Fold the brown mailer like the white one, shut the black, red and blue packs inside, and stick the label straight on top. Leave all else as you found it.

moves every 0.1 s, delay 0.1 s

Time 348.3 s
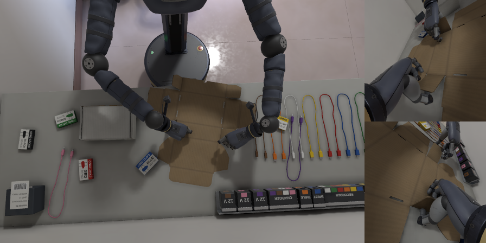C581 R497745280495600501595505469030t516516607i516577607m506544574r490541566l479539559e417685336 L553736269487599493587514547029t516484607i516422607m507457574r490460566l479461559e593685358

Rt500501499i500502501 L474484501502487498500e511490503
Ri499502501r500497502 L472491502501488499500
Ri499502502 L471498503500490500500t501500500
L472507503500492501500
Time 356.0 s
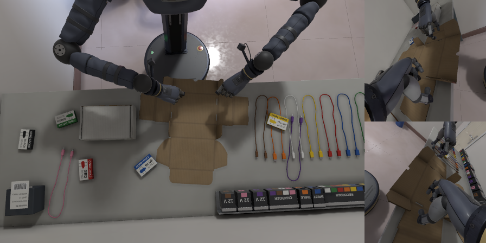C581 R489734320499600500600501492029t516516609i516577609m506543574r490540566l478539559e391681347 L551728326490599493581512557029t516484607i516422607m507457574r490460566l479461559e628673401

R497500500500501499500t498499497i500502497r500500501 L503500499500501500500
R493500499t500497495m500500501r500500501l500500501 L507501497500503500500
R487501499499502498500 L513501493500505500500
R481501499499504498500t501499499 L518501491500507500500
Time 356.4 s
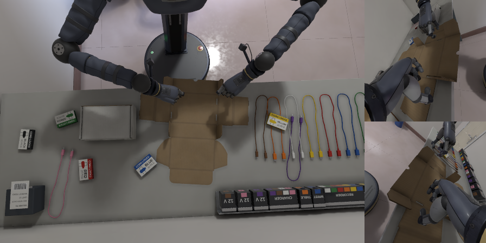C581 R486734319501600499600499490029t516517607i516578608m506543575r490540566l479539559e388681350 L554729324490599493584512554029t516484607i516422607m507457574r490460566l479461559e628673401

R477502500500505498500 L521501489500508500500
R476502499500504498500 L521502489500509500500
R476502499500504498500 L521502489500509500500
R476502499500505497500 L522502489500508500500
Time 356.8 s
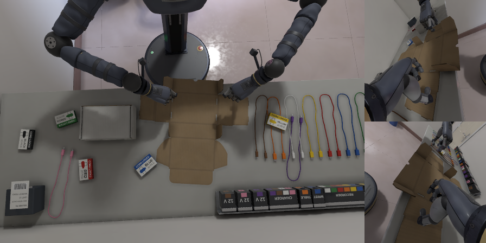C581 R477735319503600499599497485030t516516607i516578608m506543575r490540566l479539559e380680357 L562729320489599495589512544029t516484607i516422607m507457574r490460566l479461559e627674400

R476502499499505497500 L522502489500508500500
R477502499499504498500 L522501489500508500500
R477502499500504498500 L521501489500508500500
R477502499500504498500 L522502489500508500500
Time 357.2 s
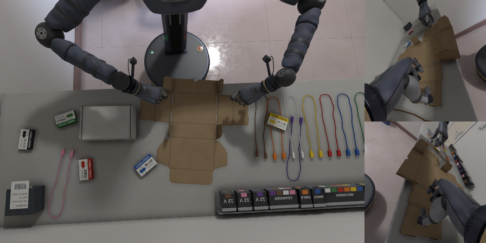C581 R467736318507600498597493478030t516516607i516578608m506543575r490540566l479539559e373678365 L571730316488599496593513533029t516484607i516422607m507457574r490460566l479461559e625676396

R477502499499504498500 L520505490500508500500
R477501499500505498500 L519509491500507499500
R479505500500504498500 L514515493500506499500
R482509499500503498500 L509520495
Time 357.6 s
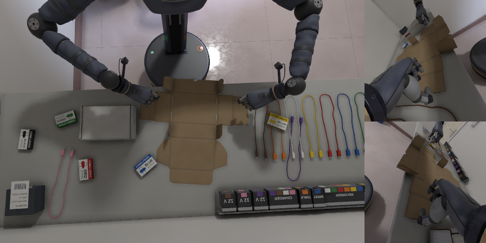C581 R458736318510599497595490471030t516516607i516578608m506543575r490540566l479539559e368675372 L580733312488599497597512523029t516484607i516422607m507457574r490460566l479461559e623679391

R488514499500502499500 L504524498500501500500e496505494
R495516500 L501524499e496506496
R499513501 L500517500
hold
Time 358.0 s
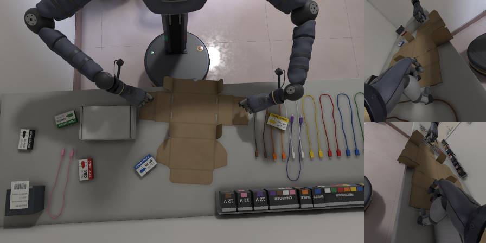C581 R454743318511599497594488469030t516516607i516578608m506543575r490540566l479539559e367676374 L581743311488599497597513521029t516484607i516422607m507457574r490460566l479461559e621682389

hold
hold
L500500500
R501500500
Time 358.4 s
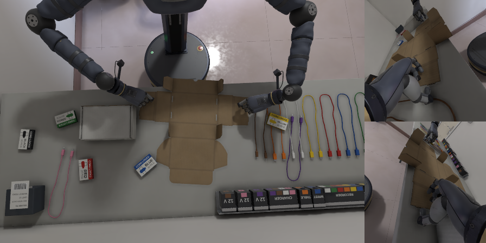C581 R454743318511599496594488469030t516516607i516578608m506543575r490540566l479539559e367676374 L581743311488599497597512521029t516484607i516422607m507457574r490460566l479461559e621682389

R501504500 L499504501
R500510500 L496509503
R503510499 L492509503
R509504499 L489505501
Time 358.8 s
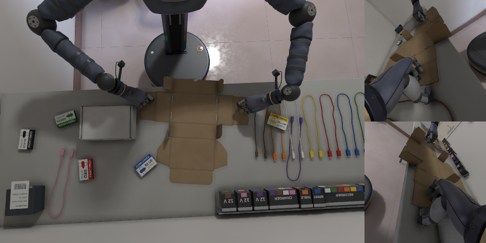C581 R455745318511599496594488469030t516516607i516578608m506543575r490540566l479539559e368677373 L579745311488599497597512521029t515484607i516422607m507457574r490460566l479461559e620683390

R510499499502499505500e507500487 L490500501502500494500
R508495499504499511500e509495481 L493496500504500487500t501500500
R507492499505500514500e513497478 L493492499503500485500
R507490500504501514500t501503499 L493490499503500486500t502497499
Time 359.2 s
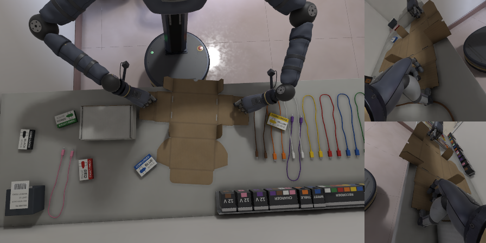C581 R456744317497600501595503470032t515513608i516578608m506543575r490540566l479539559e371677367 L578744311503600501598497521032t515487608i516422607m507457574r490460566l479461559e620680387

R508486500501500505500 L492486501501500495500
R508480500498500494500t502504498 L491482501499500507500t502496498
R507483500497500491500t502505497 L492485501498499510500t502495497
Rt502506497 L494493501
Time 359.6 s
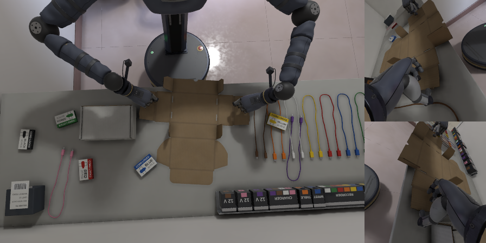C581 R458738317498600500595502470032t515514608i516578608m506543575r490540566l479539559e371675366 L576738311502600500598498521032t515487608i516422607m507457574r490460566l479461559e621678388

R504498500t502506497 L495499501500500502500t502494496
L495501500
Rt502505497
Rt502505497
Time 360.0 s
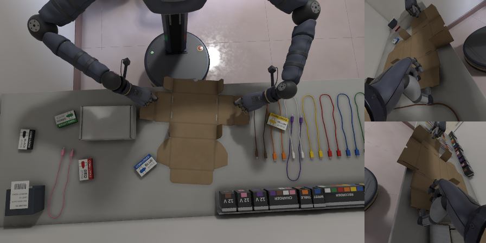C581 R457737317499600500595501470031t515515607i516578608m506543575r490540566l479539559e371675367 L577737312501600500598499521029t516484607i516422607m507457574r490460566l479461559e621678388

hold
Rt502505497
R508497500499501496500 L492499501500500504500t502496498
R513489500497501490500t502504497 L488491501498500510500
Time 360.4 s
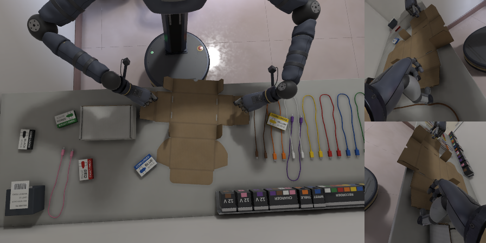C581 R458737317500600500595500470030t516516607i516578608m506543575r490540566l479539559e370675367 L576736312499600499598501521029t516484607i516422607m507457574r490460566l479461559e622678388

R520484500496500488500 L482485502498500512500
R526483499498500492500 L475485502
R532488499 L470489501500500503500
R534493498 L467494501t502500499e498499495
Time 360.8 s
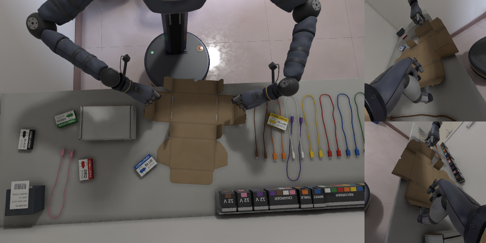C581 R467728317511599496595488470025t517521605i516578608m506543575r490540566l479539559e372675365 L568728312489599497597511521025t517480605i516422607m507457574r490460566l479461559e622678389

R529493494t501498500 L472493501t501507508i499493510e498498494
R518487486t501496501 L484485500501500500500t501516518i499485518e500494496
R513485476t500495501 L489479499501501499500t496526518i499478515
R519494468t499496501 L482483498501503498500t500527509i501484506
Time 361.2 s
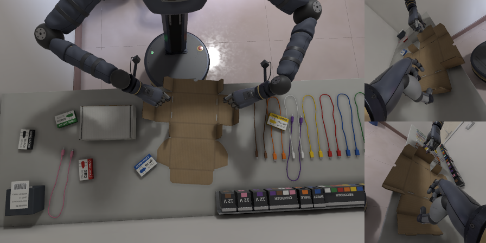C581 R476724311511599497595488470027t518519606i516578608m506543575r490540566l479539559e378676357 L560722312490599498597510520049t517495622i514405624m507457574r490460566l479461559e621676386

R526504462t498497501e531506471 L472488496500505497500t501517501i501491500
R527510458e534506472 L468491495501505496500t500507499i500495499
R522511457 L468491495501505495500t499502500i500496499
R516513456 L469491497500505495500
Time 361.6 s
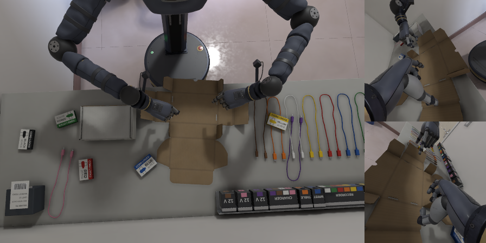C581 R487728292511599497595488470030t516516607i516578608m506543575r490540566l479539559e392679346 L546717310497600500599503512071t515512623i515395624m507457574r490460566l479461559e616675377

R511514455 L468491498500505496500
R509515454 L468491497501504496500
R507513462 L474493497501503497500
R503507481 L487496498500502498500
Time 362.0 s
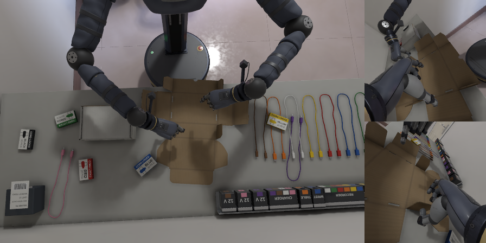C581 R491733276512599497595488470030t516516607i516578608m506543575r490540566l479539559e407683339 L535714309502600501600498507071t515512623i515394624m507457574r490460566l479461559e609674367

R500501496
hold
hold
hold
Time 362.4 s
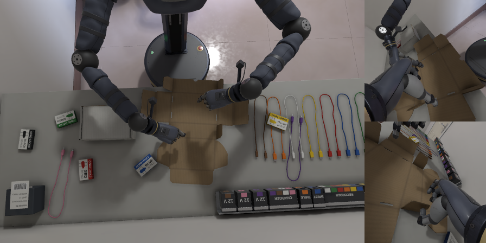C581 R491733275512599497595488470030t516516607i516578608m506543575r490540566l479539559e408683339 L534714309502600500600498506071t515512623i515394624m507457574r490460566l479461559e608674367

R500501499
R500501499
hold
hold
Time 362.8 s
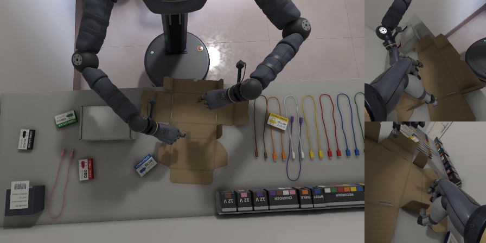C581 R491734275512599497595488470030t516516607i516578608m506543575r490540566l479539559e408683339 L534714309502600500600498506071t515512623i515394624m507457574r490460566l479461559e608674367

hold
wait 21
R508500499500499500500
R517500498500498500500
R524499498500497500500
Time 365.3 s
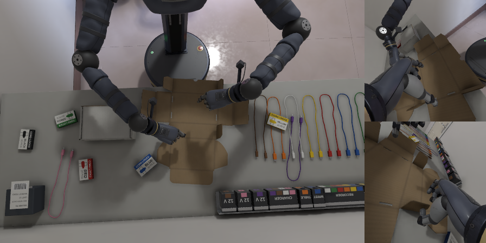C581 R494734274512599497595488471030t516516607i516578608m506543575r490540566l479539559e411684338 L534714309502600500600498506071t515512623i515394624m507457574r490460566l479461559e608674367

R525499497499496500500e522497491
R526499497499496500500
R525500497500496500500
R526500497500496500500
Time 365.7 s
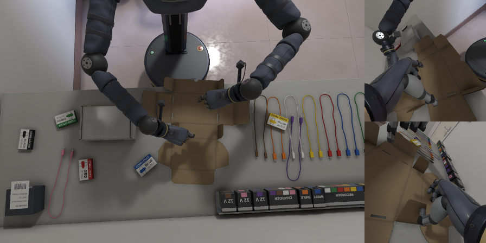C581 R503734273512599497596488476030t516516607i516578608m506543575r490540566l479539559e421683334 L534714309502600500600498506071t515512623i515394624m507457574r490460566l479461559e608674367

R522498498500496500500 L501501501
R502490510 L509503506
R481482523 L518506511
R472481537e448493511 L521506514e517498519
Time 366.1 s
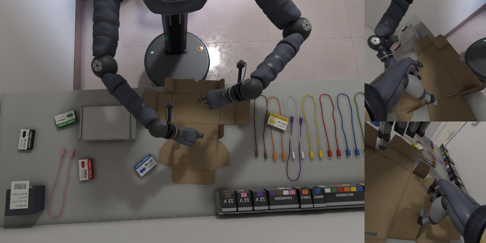C581 R508731275511599498597488480030t516516607i516578608m506543575r490540566l479539559e420682334 L537715310502600500600498506071t515512623i515394624m507457574r490460566l479461559e611675370

R475485545e449493515 L521507514e516497519
R479490549500502500500 L521510513
R483494550501504500500 L520514511
R486498552501507500500 L515519509
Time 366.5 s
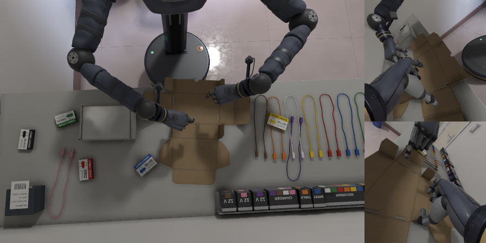C581 R497725297512599496597488477030t516516607i516578608m506543575r490540566l479539559e399679341 L547720316502600500600498506071t515512623i515394624m507457574r490460566l479461559e617674378

R488501552501511500500 L510522506
R489504553501513500500 L505525503
R491507551501514500500 L502527501
R494517543501512500500 L500528500
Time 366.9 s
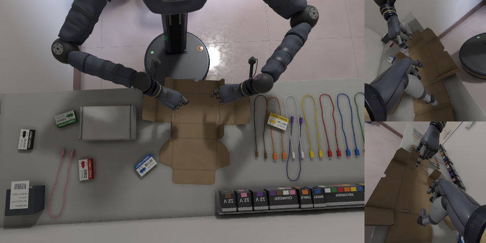C581 R492726319511599495591488460030t516516607i516578608m506543575r490540566l479539559e388681350 L549730318502600500600498506071t515512623i515394624m507457574r490460566l479461559e618678381

R497525532501509500500 L500525500
R499519517 L500516500
R500507505500501500500
R500501500
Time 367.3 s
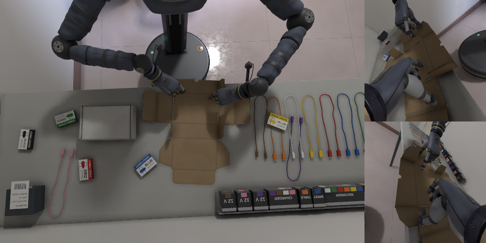C581 R491733327511599494587488453030t516516607i516578608m506543575r490540566l479539559e386687355 L549737318502600500600498506071t515512623i515394624m507457574r490460566l479461559e617681381

hold
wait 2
R500499500 L500499500
hold
hold
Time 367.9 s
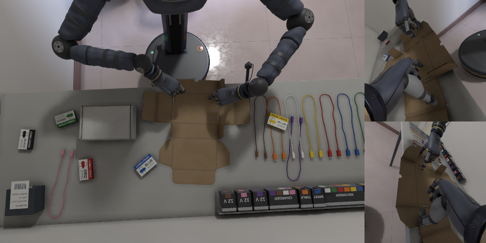C581 R491733327511599494587488453030t516516607i516578608m506543575r490540566l479539559e386687355 L549737318502600500600498506071t515512623i515394624m507457574r490460566l479461559e617681381

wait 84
R500499500 L496500499
R500494500 L480501497500503500500
R500489500 L465503494500506500500e482504476
R499487500 L463506493500507500500e480506476
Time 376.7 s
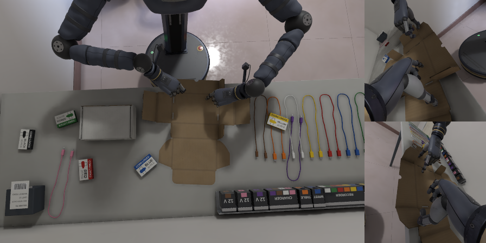C581 R491730327511599494587488453030t516516607i516578608m506543575r490540566l479539559e386686354 L540738316502600500600498500071t515512623i515394624m507457574r490460566l479461559e613682376

R499488500 L471509494500505500500
R500492501 L485512498
L497513500
L507509501
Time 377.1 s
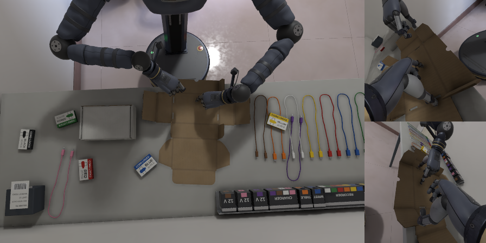C581 R491727327511599494587488453030t516516607i516578608m506543575r490540566l479539559e385685354 L534742315501600500600499497072t515512623i515393623m507457574r490460566l479461559e608685371

L513505501500498500500
R500501499 L516504501500497499500i500503501
L518504501500496499500
L519504501500496500500t501501500i500505502
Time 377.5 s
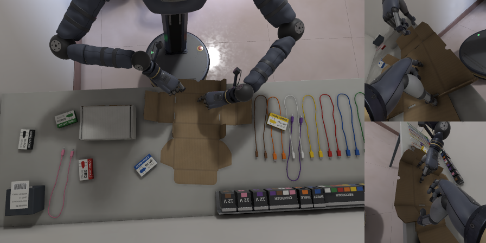C581 R491727327511599494587488453030t516516607i516578608m506543575r490540566l479539559e386685354 L539742316502600500600498501073t514511623i515390622m507457574r490460566l479461559e610685374

L519504501501496500500i500507503
L518504501501497500500t502502500
L517504501500497500500i500508503
L512504501t503501500
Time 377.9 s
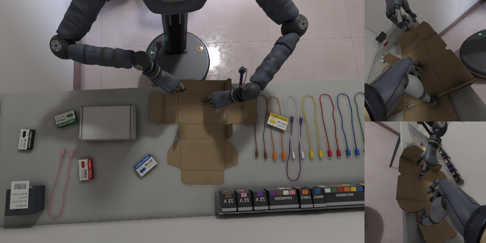C581 R491727327511599494587488453030t516516607i516578608m506543575r490540566l479539559e386685354 L545742316501600500600499505073t514512623i516392623m507457574r490460566l479461559e614684378

Lt503501500i499507502
L504504501501499499500i499507502
Lt503500500i499507502
Li500508502
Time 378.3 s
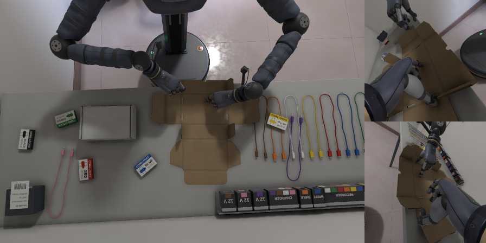C581 R491727327511599494587488453030t516516607i516578608m506543575r490540566l479539559e386685354 L546742316501600500600499506073t514514622i515393623m507457574r490460566l479461559e614684379

Lt503499500
Lt503499501
Lt503498501
R501500499 Li500508502
Lt502498501i500510503
Li500511503
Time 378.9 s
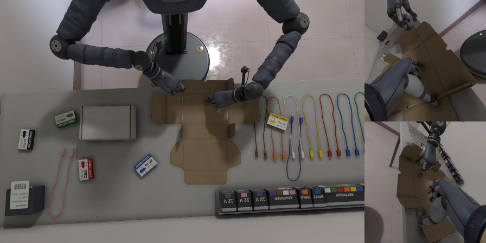C581 R491727327511599494587488453030t516516607i516578608m506543575r490540566l479539559e386685354 L546742316500600500600500506073t516514623i515394623m507457574r490460566l479461559e614684379

Lt502497501i500513504
Li500514504
Li500515504
Lt501497501
Lt501496501
hold
Lt500496501
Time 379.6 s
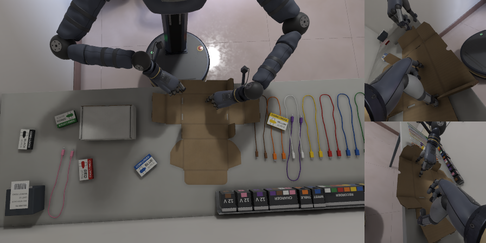C581 R491727327511599494587488453030t516516607i516578608m506543575r490540566l479539559e386685354 L546742316500600500600500506070t516512623i515397624m507457574r490460566l479461559e614684379

Lt500497501
hold
Lt500497501i501512503
hold
Lt499497501
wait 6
Lt499498500
hold
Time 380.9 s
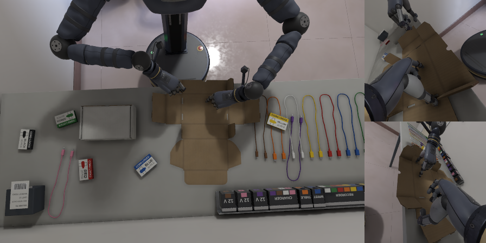C581 R491727327511599494587488453030t516516607i516578608m506543575r490540566l479539559e386685354 L546742316500600500600500506070t516512623i515397624m507457574r490460566l479461559e614684379

hold
hold
hold
R497503503500503500500 L503507500i501512503
